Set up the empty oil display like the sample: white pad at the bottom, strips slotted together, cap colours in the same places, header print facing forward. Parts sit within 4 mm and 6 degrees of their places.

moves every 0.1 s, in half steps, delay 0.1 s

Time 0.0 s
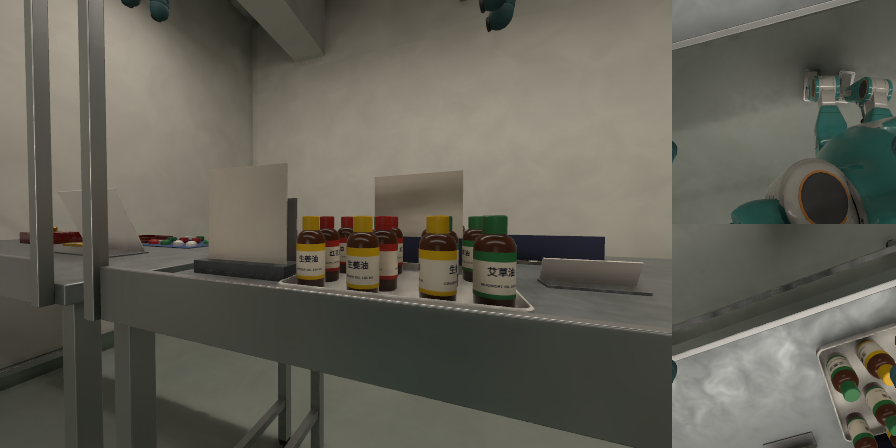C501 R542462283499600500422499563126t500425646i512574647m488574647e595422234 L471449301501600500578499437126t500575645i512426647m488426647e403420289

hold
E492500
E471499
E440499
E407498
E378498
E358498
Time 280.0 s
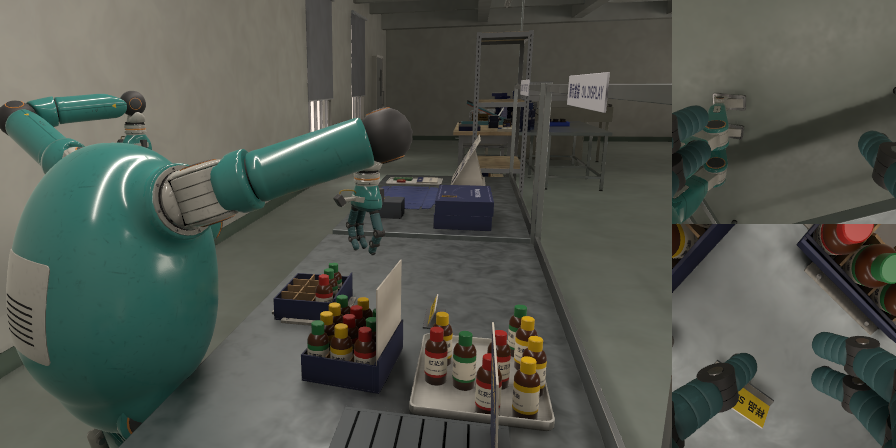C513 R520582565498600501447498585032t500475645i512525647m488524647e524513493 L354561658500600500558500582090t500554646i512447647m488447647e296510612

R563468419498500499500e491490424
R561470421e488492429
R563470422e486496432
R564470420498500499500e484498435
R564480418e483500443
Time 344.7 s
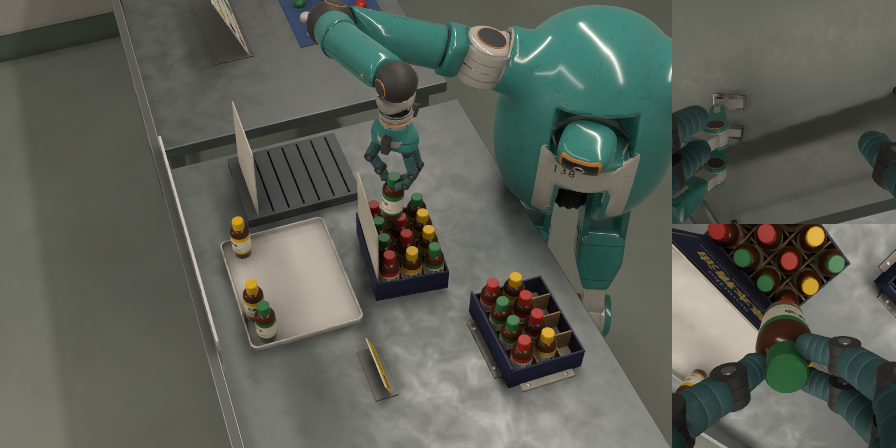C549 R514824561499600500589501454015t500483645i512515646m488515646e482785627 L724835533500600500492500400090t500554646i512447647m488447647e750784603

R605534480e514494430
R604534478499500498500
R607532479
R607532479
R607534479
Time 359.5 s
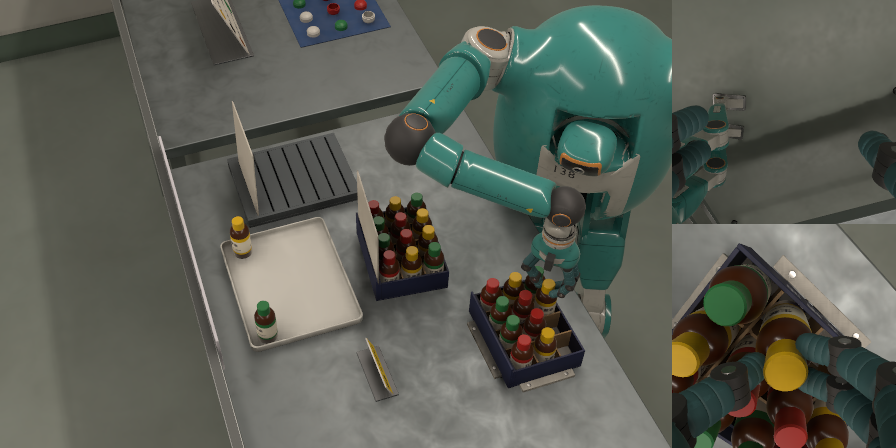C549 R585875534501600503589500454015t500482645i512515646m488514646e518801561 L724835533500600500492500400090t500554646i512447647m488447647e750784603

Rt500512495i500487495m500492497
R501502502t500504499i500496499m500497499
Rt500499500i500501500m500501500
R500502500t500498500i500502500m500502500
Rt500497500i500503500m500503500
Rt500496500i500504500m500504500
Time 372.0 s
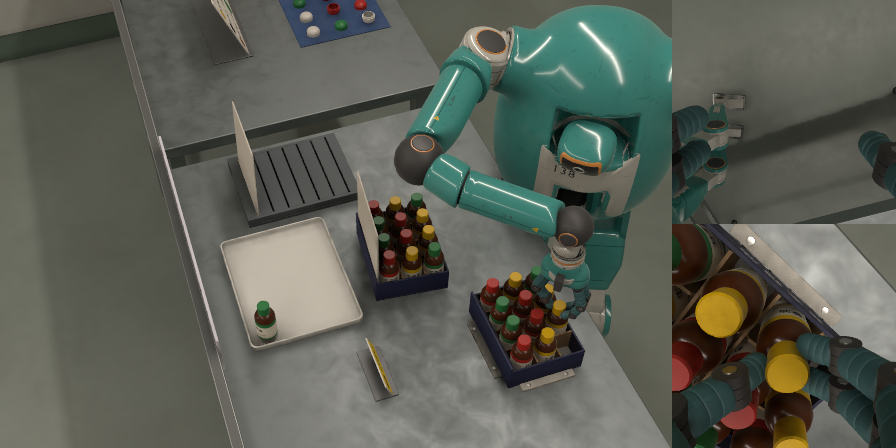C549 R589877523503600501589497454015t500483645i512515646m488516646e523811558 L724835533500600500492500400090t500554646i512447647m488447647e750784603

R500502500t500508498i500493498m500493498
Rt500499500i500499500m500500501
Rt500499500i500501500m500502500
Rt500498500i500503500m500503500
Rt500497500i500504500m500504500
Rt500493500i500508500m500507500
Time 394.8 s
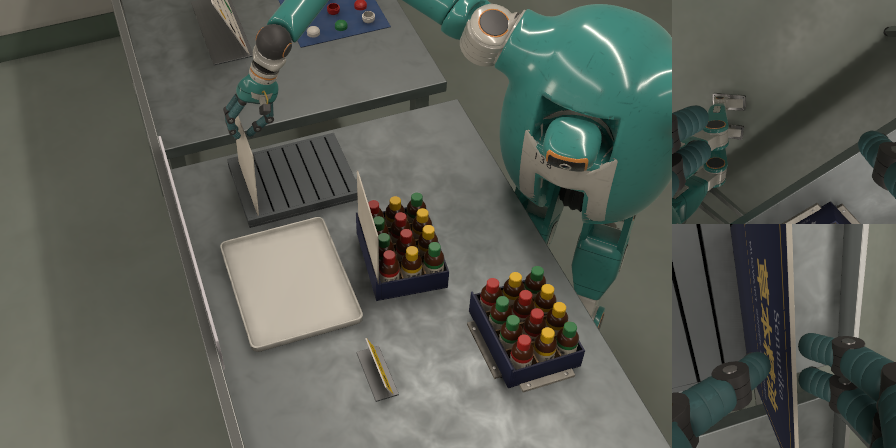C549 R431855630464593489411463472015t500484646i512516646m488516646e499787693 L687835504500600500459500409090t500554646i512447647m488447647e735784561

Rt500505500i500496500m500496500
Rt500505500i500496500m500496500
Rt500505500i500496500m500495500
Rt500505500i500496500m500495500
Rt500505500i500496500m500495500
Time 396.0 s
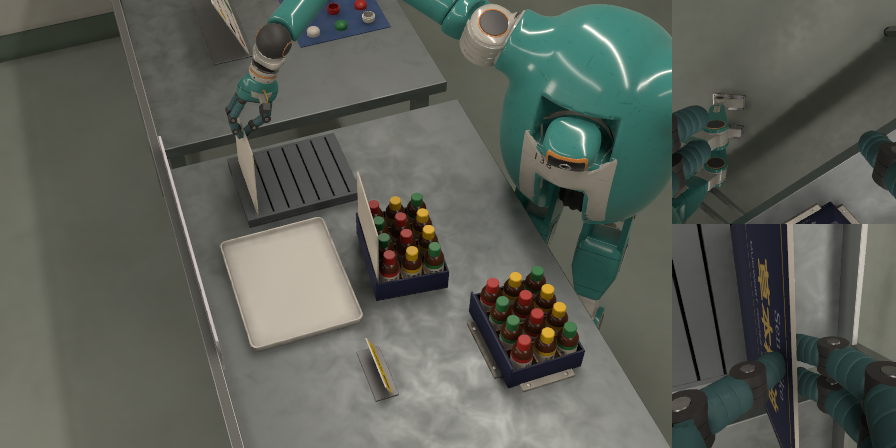C549 R431854631464593489411463472000t500493645i512509646m488509646e499786693 L687835504500600500459500409090t500554646i512447647m488447647e735784561

R523456481t500511495
R542456463502500499500
R560454448501500497500
R571452439503502497500
R574450436503502497500
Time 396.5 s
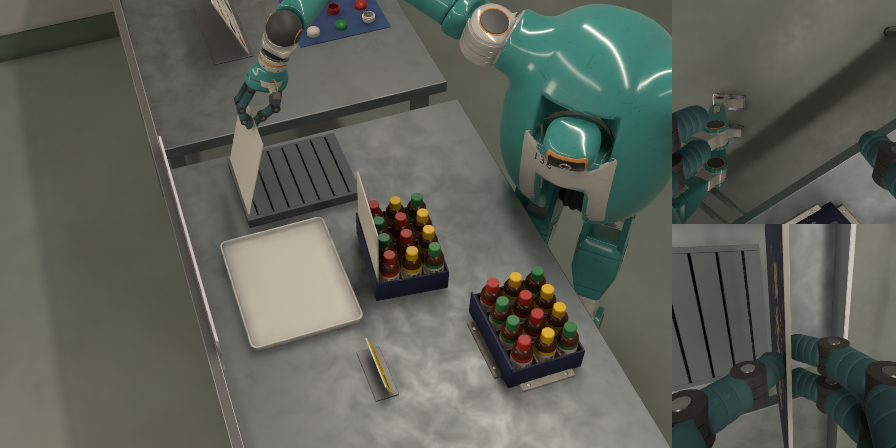C549 R440841623465593489411464472000t500493645i512509646m488508646e499786693 L687835504500600500459500409090t500554646i512447647m488447647e735784561

R574450434502500495500
R576450434
R576450434500500496500
R576450434502500495500
R574450434
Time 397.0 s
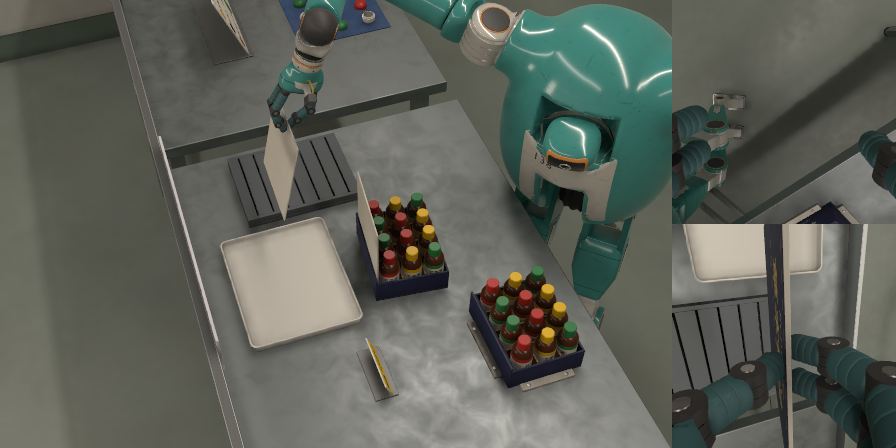C549 R460828606468594491410467472000t500493645i512509646m488508646e494786683 L687835504500600500459500409090t500554646i512447647m488447647e735784561

R574450434503500497500e478490423
R576450436e485482418
R576448436500500496500
R576456434502500495500
R574446434500500496500e506470412
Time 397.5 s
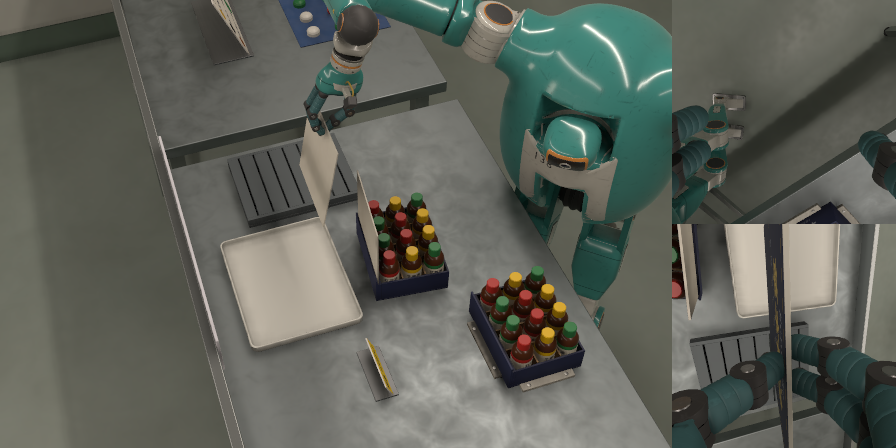C549 R480815588472596494409471471000t500493645i512509646m488508646e488784662 L687835504500600500459500409090t500554646i512447647m488447647e735784560

R576450436502500495500e518454417
R576452436e530442425
R578464433503500497500e541436425
R579474432e549434431
R581496430500500496500e545454430
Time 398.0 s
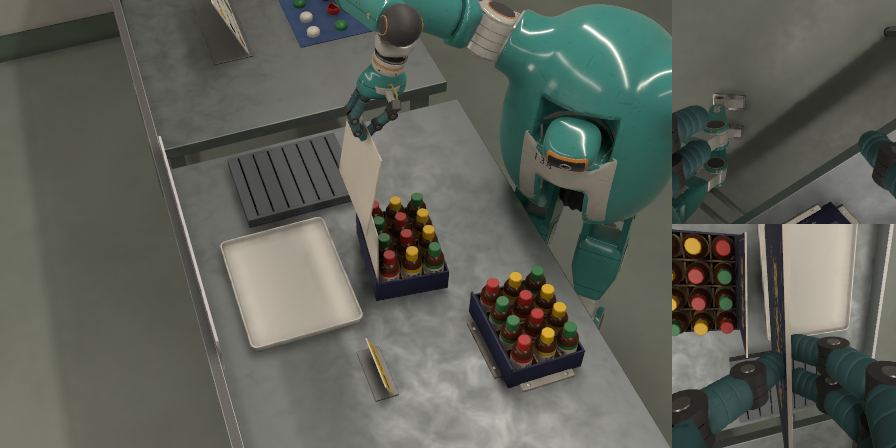C549 R501802571475597495408475470000t500493645i512509646m488508646e494771640 L687835504500600500459500409090t500554646i512447647m488447647e735784561

R581512430500500496500e539476426
R579528432502500495500e535492423
R579536432e537500422
R579542432500500496500e538506424
R579542432500500496500e542508425
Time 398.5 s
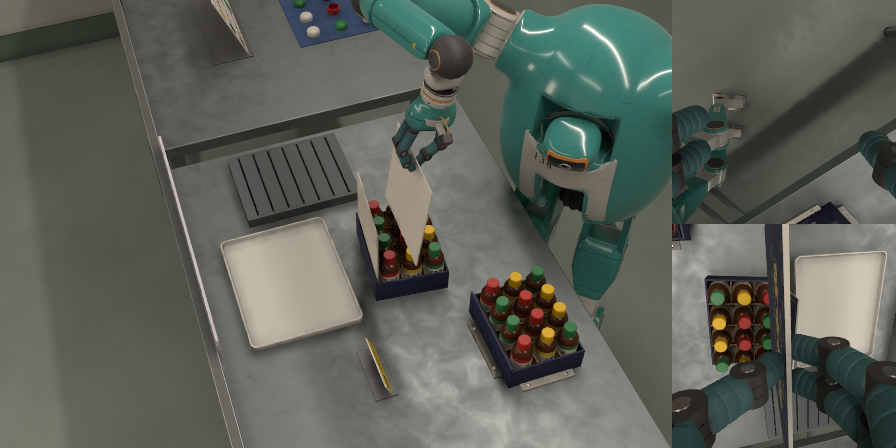C549 R522806552478598498407479470000t500493645i512509646m488508646e505765619 L687835504500600500459500409090t500554646i512447647m488447647e735784561

R578544433502500495500e546514423
R578540435e553516425
R580540434500500496500e559518429
R578540435500498496500
R574540436500500496500
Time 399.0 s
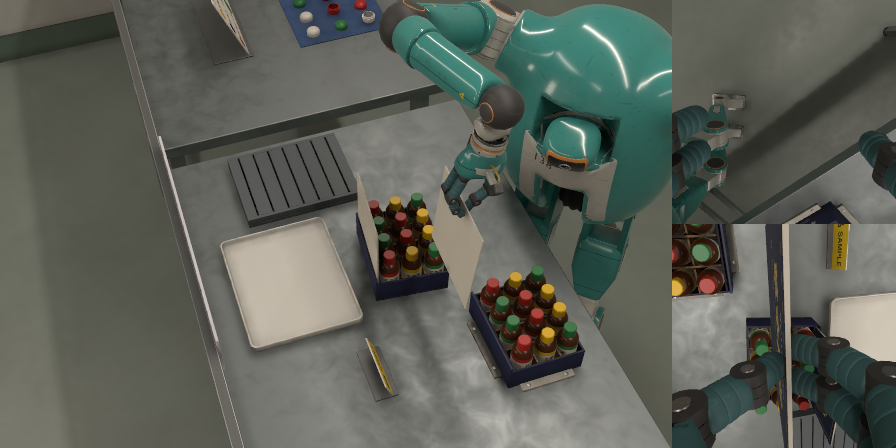C549 R544816534482598500406483470000t500493645i512509646m488508646e519768599 L687835504500600500459500409090t500554646i512447647m488447647e735784561

R568536441500500496500
R555528452
R541522466
R522510483
hold
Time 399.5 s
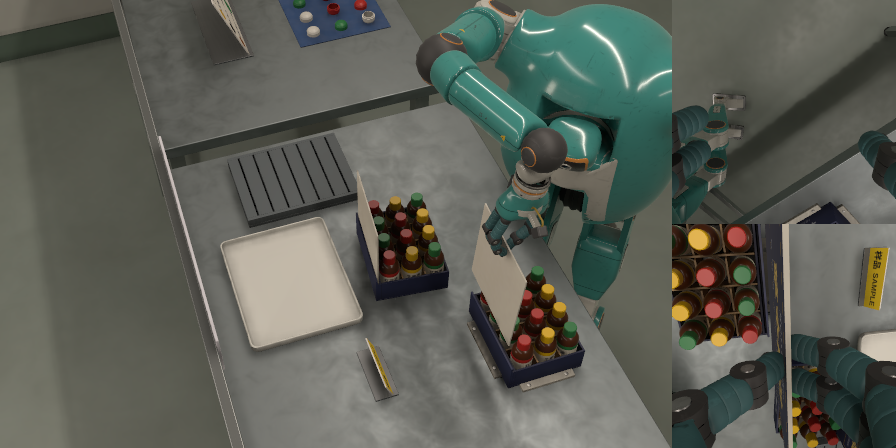C549 R560825519485599501406486470000t500493645i512509646m488508646e534775584 L687835504500600500459500409090t500554646i512447647m488447647e735784561

R500500500
hold
R500502500502500499500
R502514499502498499500
R506530498504496499500
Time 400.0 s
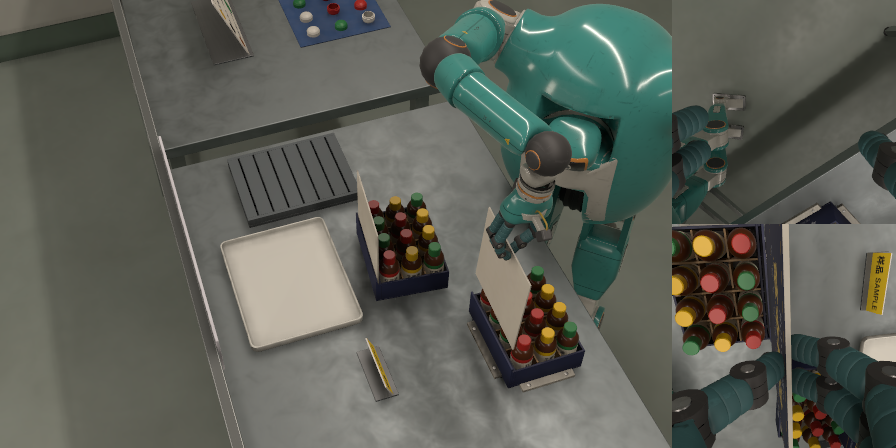C549 R561826519485599501406486470000t500493645i512509646m488508646e535775584 L687835504500600500459500409090t500554646i512447647m488447647e735784561

R504540499i500491496m500492497e500514494
R501544497e494514496
R500544500e492516496
R500544500e490518495
R497528499
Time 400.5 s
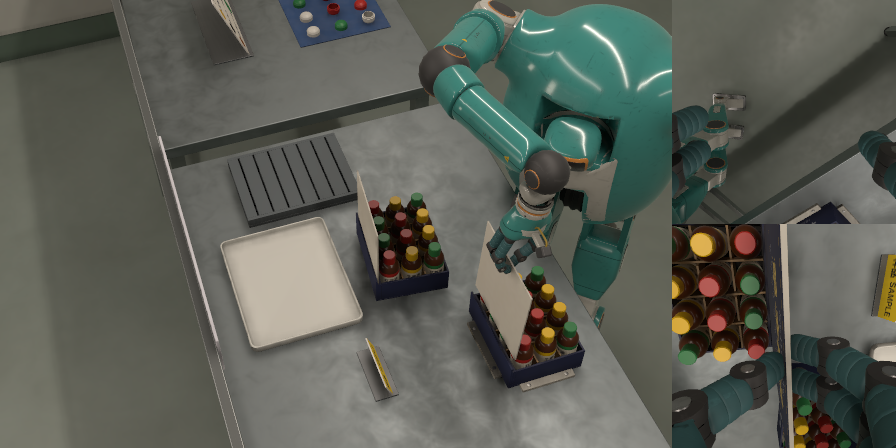C549 R561836518486599502406487468000t500493645i512509646m488508646e534780582 L687835504500600500459500409090t500554646i512447647m488447647e735784561

R493524498
R493512498
R495512498
R499512496
R502512495
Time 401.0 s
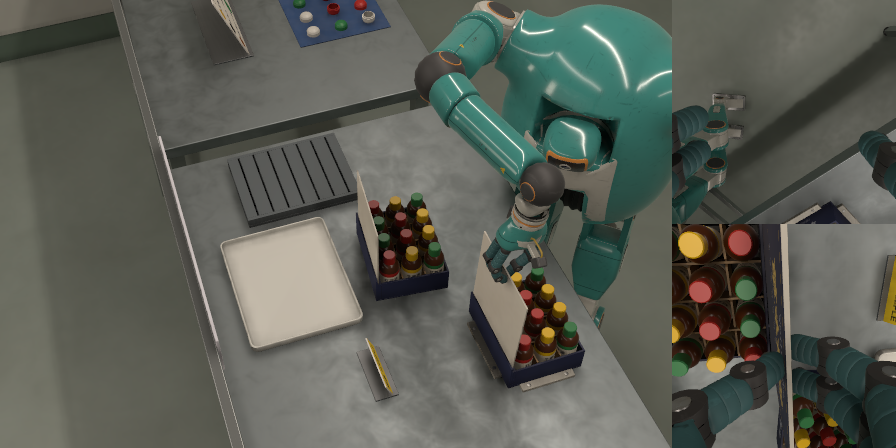C549 R560842518485599502406487468000t500493645i512509646m488508646e532782581 L687835504500600500459500409090t500554646i512447647m488447647e735784561

R504512494
R504512494
R500514500499500498500
R496518506496500495500
R492518512493500494500
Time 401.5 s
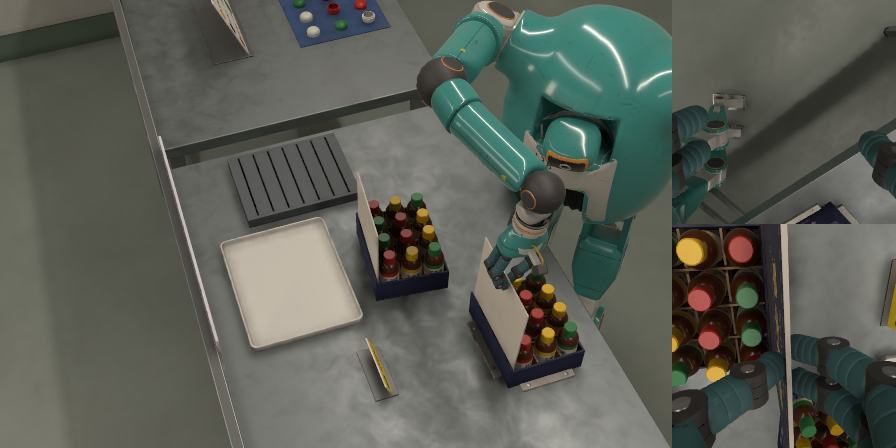C549 R561845517486599502406487468000t500493645i512509646m488508646e533784580 L687835504500600500459500409090t500554646i512447647m488447647e735784561

R489518517493498494500
R493526511
R498534505499500498500
R501536502
R500532500
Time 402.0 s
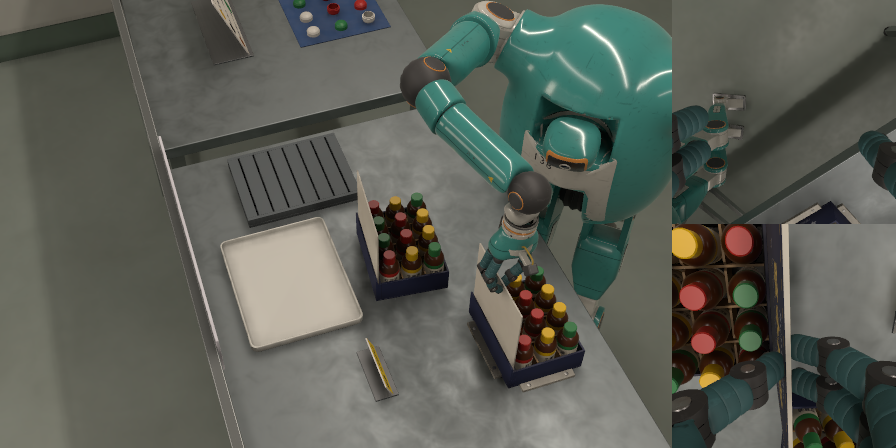C549 R559852519490599498406490468000t500493645i512509646m488508646e526787583 L687835504500600500459500409090t500554646i512447647m488447647e735784561

R500520500
hold
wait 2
Rt500506497i500495498m500496498
Rt500499500i500499500m500499500
Rt500498500i500502500m500502500
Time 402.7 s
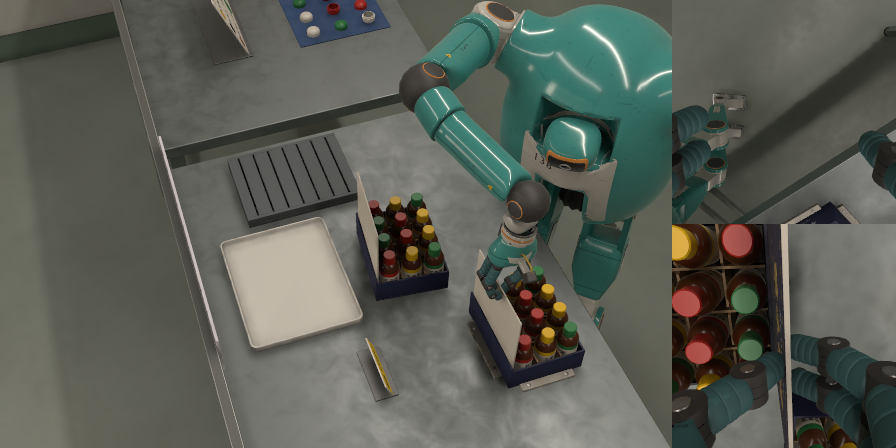C549 R559856519490599498406490468000t500493645i512509646m488509646e525789583 L687835504500600500459500409090t500554646i512447647m488447647e735784561

Rt500497500i500503500m500503500
Rt500497500i500504500m500504500
Rt500491500i500507500m500507500
Ri500505500
hold
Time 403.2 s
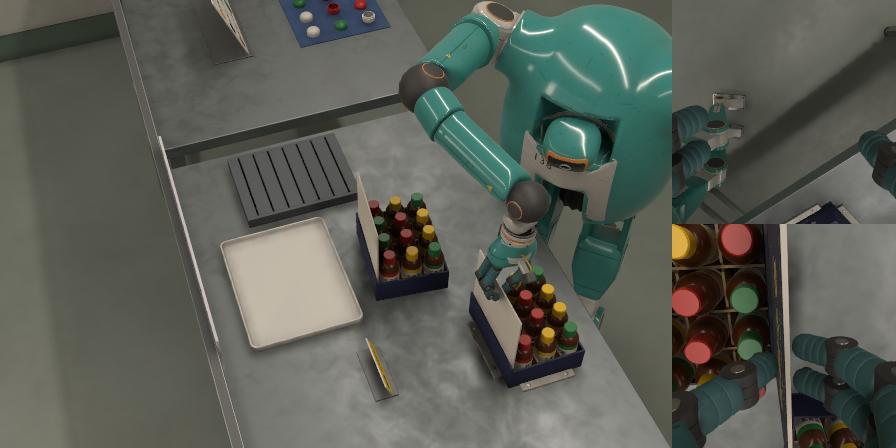C549 R559857519490599498406490468011t500486645i512514646m488514646e525789583 L687835504500600500459500409090t500554646i512447647m488447647e735784561

Ri500502501
hold
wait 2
R500482500
R502462499t500495500i500504500m500505500e507476506
R506452504t500487500i500513500m500513500
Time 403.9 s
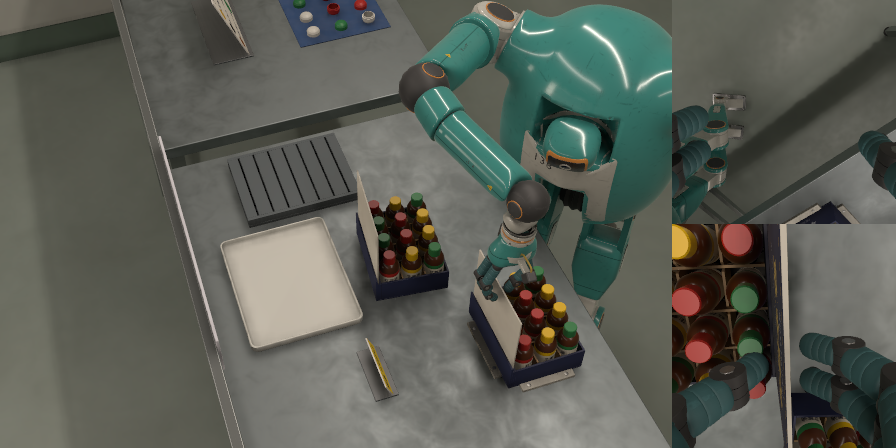C549 R559855519490599498406490468018t500482645i512517647m488517646e525789583 L687835504500600500459500409090t500554646i512447647m488447647e735784561

R515456512t500487500
R538472527t500491500
R557480539m500504500
R569484549500500500500
R575484553e520472503
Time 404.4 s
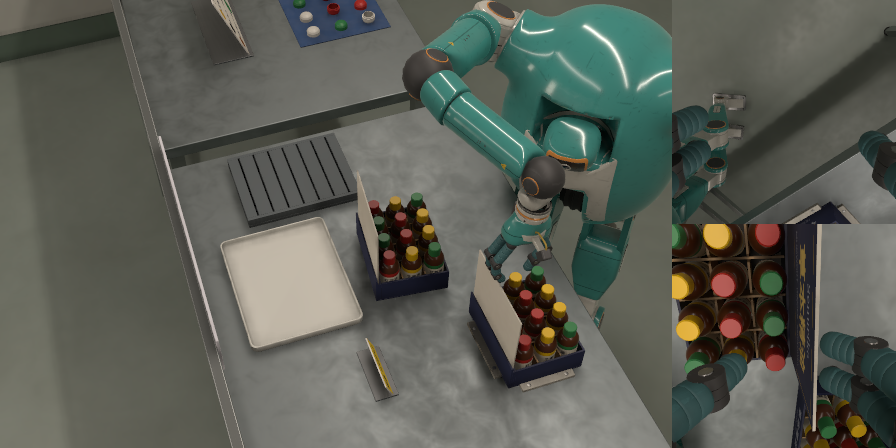C549 R567846525490599498406490468044t500469645i512530647m488529646e527782584 L687835504500600500459500409090t500554646i512447647m488447647e735784561

R573486552e524472502
R566486546
R552492536
R538492527
R520496514
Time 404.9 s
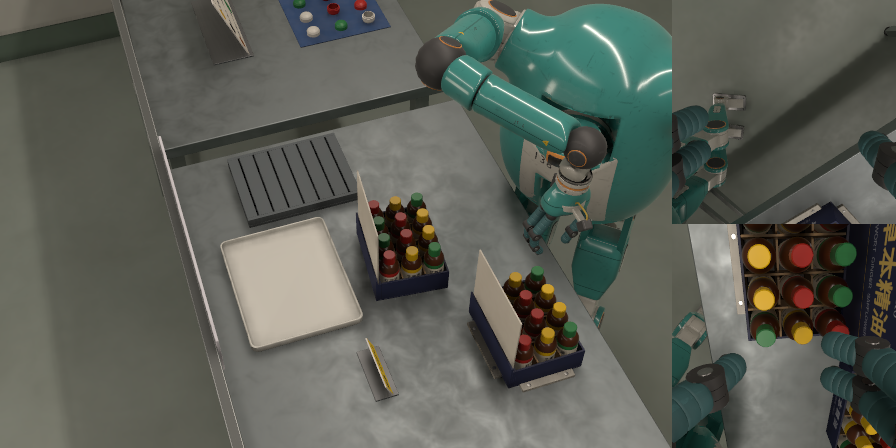C549 R585842537489599498406489468045t500468645i512530647m488530646e533776584 L687835504500600500459500409090t500554646i512447647m488447647e735784561

hold
R500500500
hold
hold
hold
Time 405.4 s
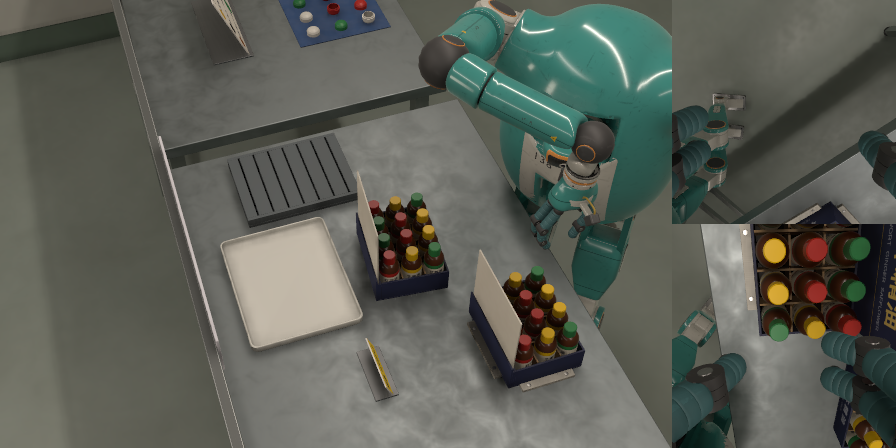C549 R587841539490599498406490468045t500468645i512530647m488530646e534775584 L687835504500600500459500409090t500554646i512447647m488447647e735784561

hold
hold
hold
hold
hold
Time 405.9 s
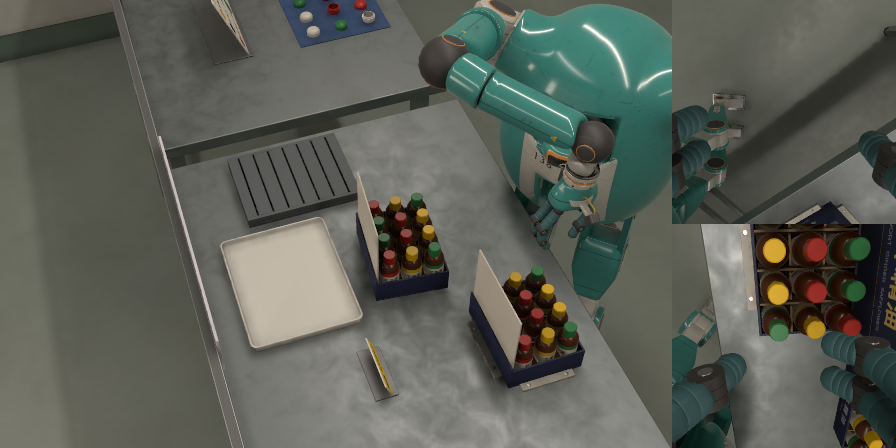C549 R587841539490599498406490468045t500468645i512530647m488530646e534775584 L687835504500600500459500409090t500554646i512447647m488447647e735784561

done
